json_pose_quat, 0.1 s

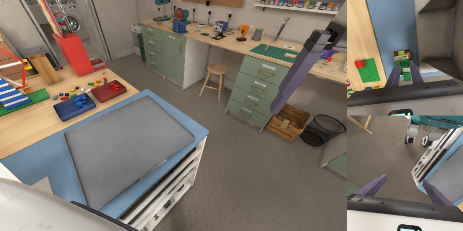R 410 -163 1188, 0 0 -100, 0 100 0, 128. L -42 778 957, 0 0 -100, -43 -90 0, 30. Base. Head 20 45. Camera 146 28 1369, 66 24 -71, 34 -94 0
{"right": {"position": [0.410, -0.163, 1.188], "rotation": [0.000, 0.000, 1.000, 0.000], "gripper": 0.128}, "left": {"position": [-0.042, 0.778, 0.957], "rotation": [0.000, -0.975, 0.222, 0.001], "gripper": 0.030}, "base": [0.000, 0.000, 0.000], "head": [0.348, 0.787]}

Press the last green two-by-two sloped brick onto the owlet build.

{"left": {"position": [-0.042, 0.778, 0.946], "rotation": [0.001, -0.975, 0.222, 0.001], "gripper": 0.000}, "head": [0.345, 0.786]}
